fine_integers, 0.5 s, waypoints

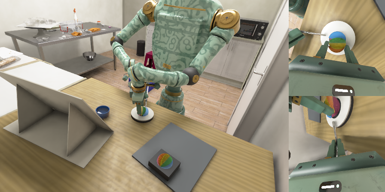R 346 11 46, 12 76 -64, 37 -63 -68, 6. L 453 71 51, -16 1 -99, 83 53 -13, 52. Base. Camera 967 501 554, -66 -53 -54, -66 75 7
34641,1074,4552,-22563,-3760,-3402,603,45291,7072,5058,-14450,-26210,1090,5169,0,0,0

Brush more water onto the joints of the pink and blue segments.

36000,1793,4065,-22578,-3757,-3413,1,45292,7081,5058,-14449,-26209,1093,5078,1,-6,0
